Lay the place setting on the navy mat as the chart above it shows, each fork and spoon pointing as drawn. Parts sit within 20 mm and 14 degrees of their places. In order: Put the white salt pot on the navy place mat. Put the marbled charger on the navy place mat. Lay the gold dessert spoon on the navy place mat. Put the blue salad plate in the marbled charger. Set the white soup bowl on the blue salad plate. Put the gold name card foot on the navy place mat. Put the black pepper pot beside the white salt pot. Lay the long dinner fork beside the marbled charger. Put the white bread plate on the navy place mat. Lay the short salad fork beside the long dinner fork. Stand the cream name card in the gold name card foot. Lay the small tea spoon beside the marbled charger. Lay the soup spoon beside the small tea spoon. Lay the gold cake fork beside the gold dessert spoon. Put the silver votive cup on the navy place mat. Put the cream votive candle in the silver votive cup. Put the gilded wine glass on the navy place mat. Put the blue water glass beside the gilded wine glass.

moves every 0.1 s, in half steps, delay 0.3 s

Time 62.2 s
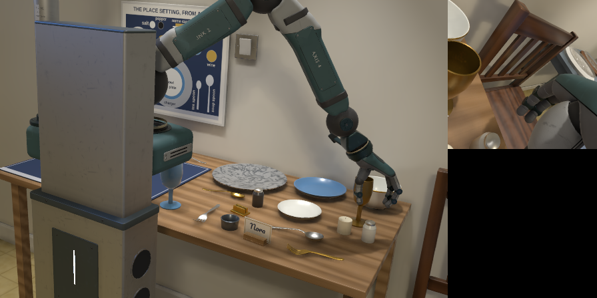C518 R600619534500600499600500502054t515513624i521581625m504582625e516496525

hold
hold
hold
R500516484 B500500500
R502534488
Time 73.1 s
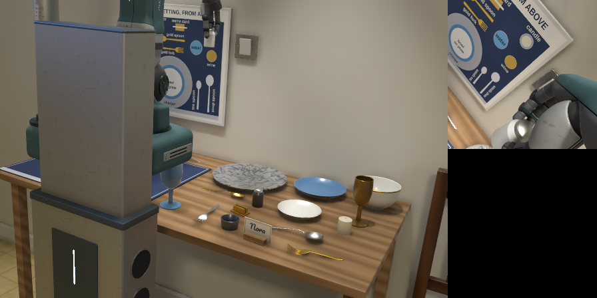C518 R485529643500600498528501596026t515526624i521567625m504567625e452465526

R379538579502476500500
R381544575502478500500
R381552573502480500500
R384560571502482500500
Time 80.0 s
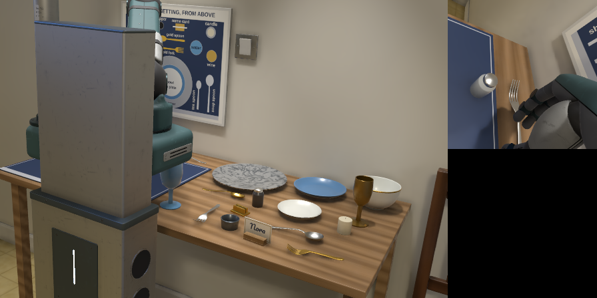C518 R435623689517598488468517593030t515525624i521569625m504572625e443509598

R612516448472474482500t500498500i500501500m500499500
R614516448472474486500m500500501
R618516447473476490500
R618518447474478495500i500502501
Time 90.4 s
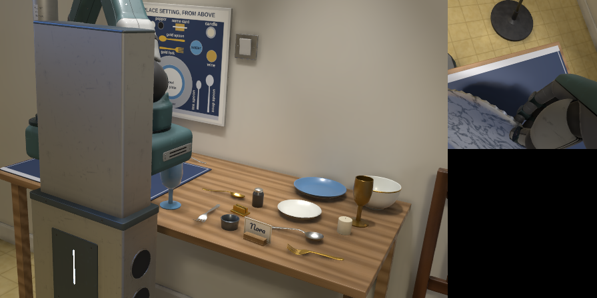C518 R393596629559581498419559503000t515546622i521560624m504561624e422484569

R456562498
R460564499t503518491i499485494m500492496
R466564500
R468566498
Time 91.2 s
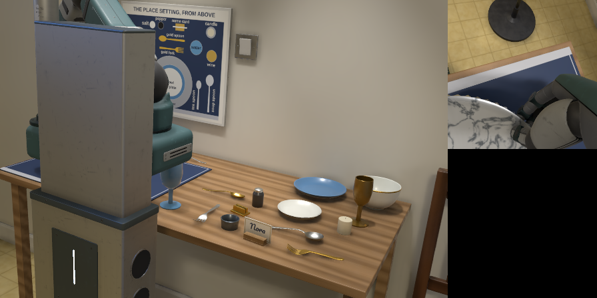C518 R376626629560580496420560502000t515548621i521561625m504562625e405507581

R490542497
R494526497
R498512498t503514493m500489494
hold
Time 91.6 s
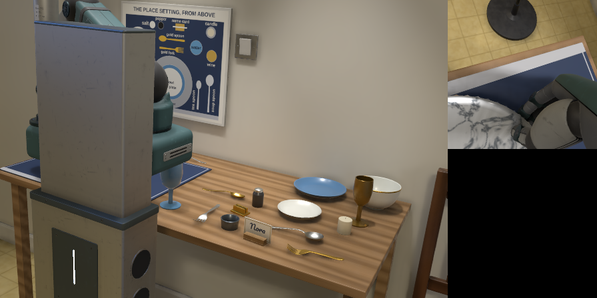C518 R373638629560580496420560502000t515548621i521563625m504563626e402515584

Rt503514494i500480492
hold
R502506500t502510496i499485495m501491496
Rt500504499i499495499m500497499
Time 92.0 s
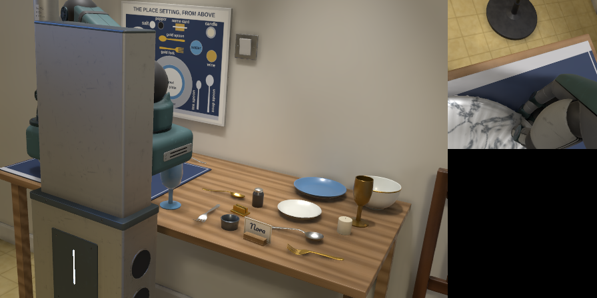C518 R372641629560580496420560502000t515548621i522564625m503563626e401517584

Rt500499500i499501500m500501500
Rt500497500i500503500m500503500
Rt500495500i500505499m500505499
Rt500484502i500506499m500507499
R503504496t500479504i500506500
Rt500484503i500506501m501508501
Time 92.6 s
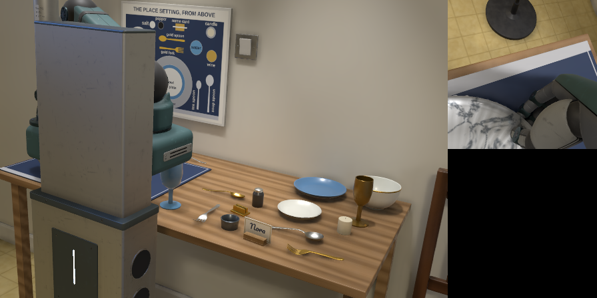C518 R372641629560580497420560502004t515546621i521566626m504564626e401517584

Rt500494501i500506501m501508501
R500504498m501508501
R500502498i500506501m501508501
Ri500506501m500508502
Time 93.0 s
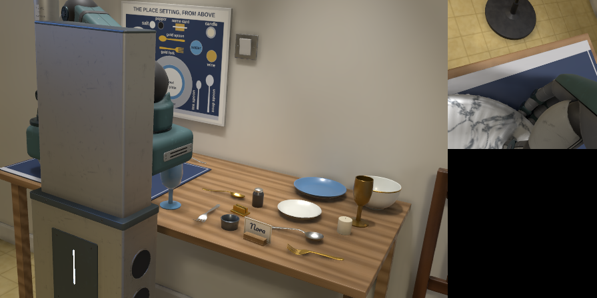C518 R372641629560580497420560502026t515526624i521569625m504566624e401517584

R498502498m500507502
R499500496
R496500497t500500501i500505501
R486498498502498498500
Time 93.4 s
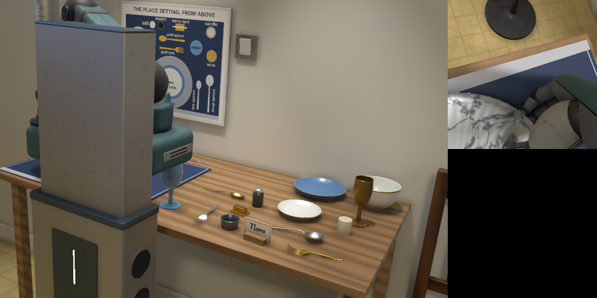C518 R372640629560580497420560502027t515527624i521571625m504569625e401517584

R476490497502496498500
R478458497m500501501
R490424497i500495500m500494500
R521402493502506498500i500492500m500493499
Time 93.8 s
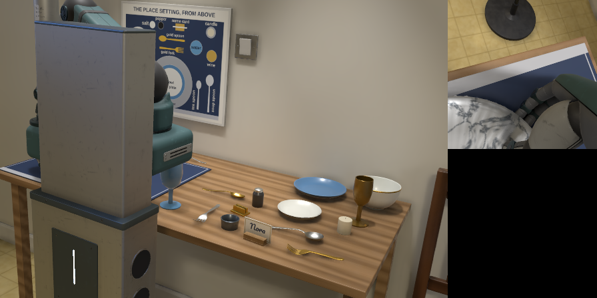C518 R369639629560580498420560501033t515527625i521575626m504574626e400517583

R554396489504514499500i500492500m500494499
R591422482504526501500i500496499
R620456475504536501500
R633482473506542501500
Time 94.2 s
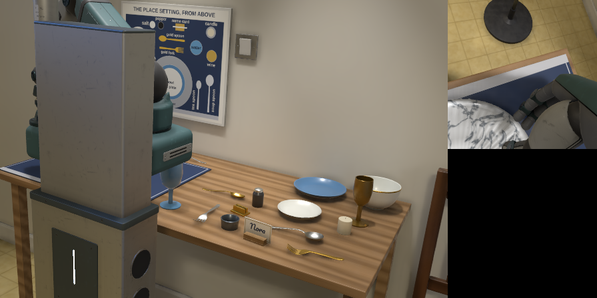C518 R373620628559581496419559505026t515527625i521568626m504568626e407501578

R635496473506546501500
R637500472506550501500
R637502472506552501500
R633502473508556501500
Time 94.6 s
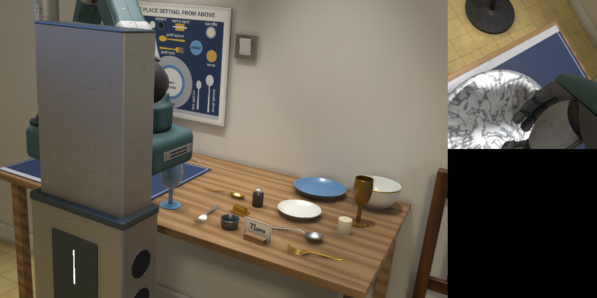C518 R397614624554583484422556527025t515527625i521567625m504567625e419489574

R626502474508556501500
R620500475506556501500
R616500477506556501500
R610502476506554501500
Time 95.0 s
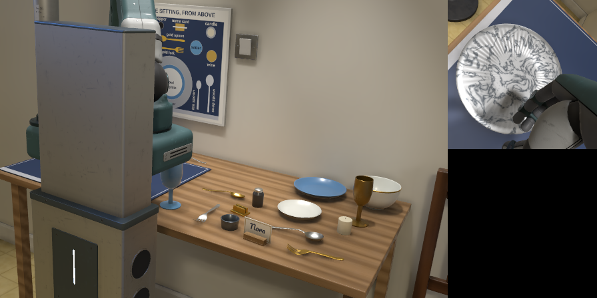C518 R426614618542585468438552559025t515527625i521567625m504567625e435481570

R606502478508554501500
R604502479508552501500
R604502479506552501500
R604502477506552501500
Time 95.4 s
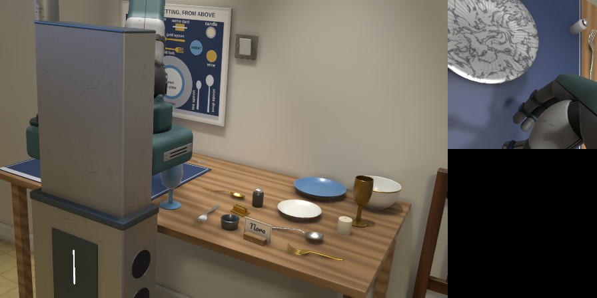C518 R451614613524588458466548581025t515527625i521567625m504567625e449477566

R606500478506552499500
R606500478508550499500
R608502476508550499500
R612502474506550499500
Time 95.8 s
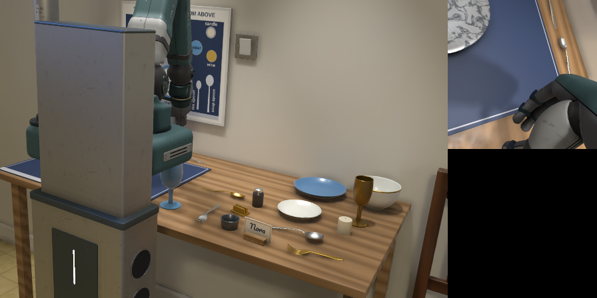C518 R475614608503590457504543590025t515527625i521567625m504567625e462475562

R617506473506550499500
R623520470506550499500
R625536468508548499500
R607566472506540499500
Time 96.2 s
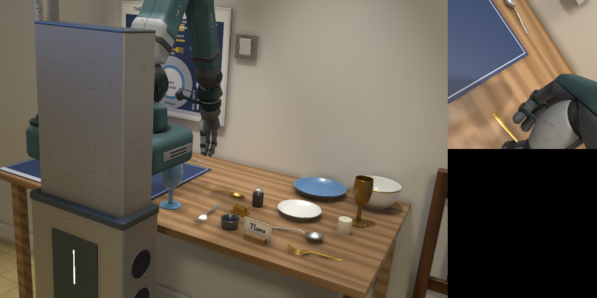C518 R497614604488592463538539584025t515527625i521567625m504567625e472476559

R582588476506528499500
R549584482504516499500
R522562487
R509534491
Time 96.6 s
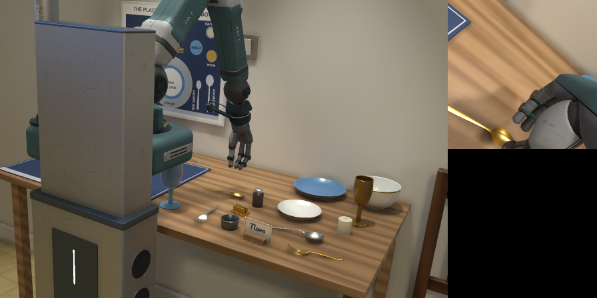C518 R516624600478593471560536572025t515527625i521567625m504567625e484481561

hold
hold
hold
hold
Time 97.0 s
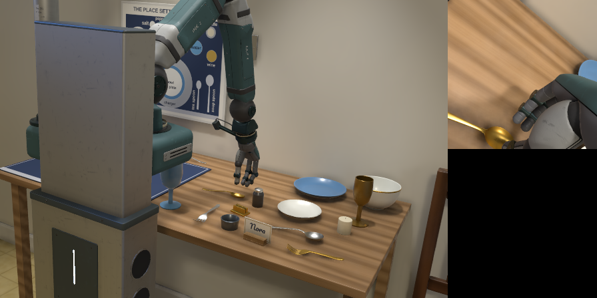C518 R520635599478594473563535569025t515527625i521567625m504567625e494491567

hold
R505502493
R507502493
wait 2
R501522492502504500500t500501500i500499501m500499500
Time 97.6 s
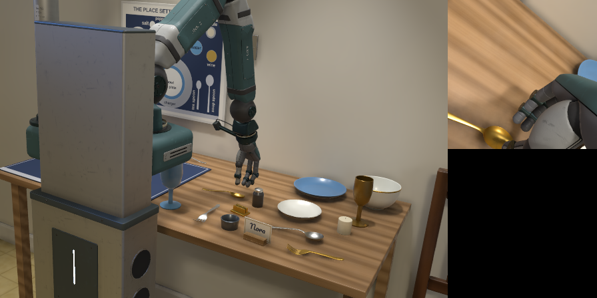C518 R521635599478594473564535569025t515527625i521567625m504567625e495491567

R499542490502506500500t500504499i500499500
R499544492t500501500i500498500
R501534494
R501518494t500499500
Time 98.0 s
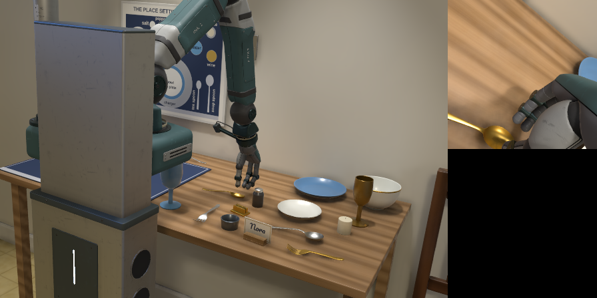C518 R521638598478594474565534568024t515527625i521567626m504566625e496493568

R501506494
hold
R501504492500500502500i500502501
hold
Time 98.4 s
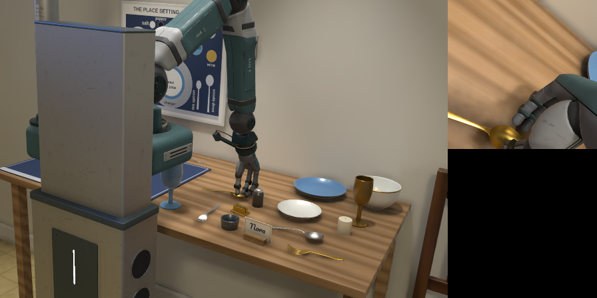C518 R521643599478594475565534568021t515528624i521564625m504566625e499498571

Ri500503501
Rt500505500i500496500m500495500
R499506492
R499506490t500505500i500495500m500495500
R499506490t500505500i500496500m500495500
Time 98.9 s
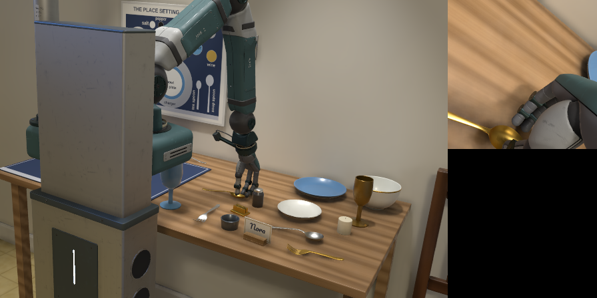C518 R521643599477594475565534567019t515529624i521563625m504565626e499498571

Rt500504500i500496500m500495500
R501506492t500505500i500496501m500495500
Rt500505500i500497501m500495500
Rt500505500i500497500m500495500
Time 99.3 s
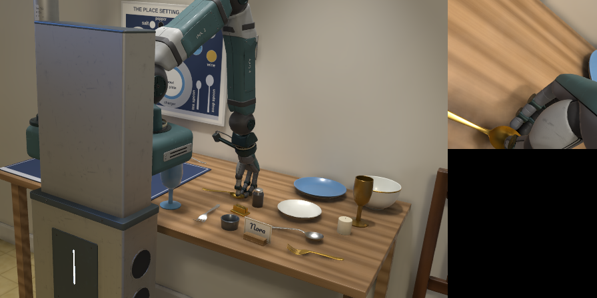C518 R521644598477594474565534567007t515535624i521556625m504558625e499498571

Rt500504498i500498499m500499499
Rt501511496i500494497m500498498
Rt502518492i499489495m500496497
R501494494502502500500t502518493i499489495
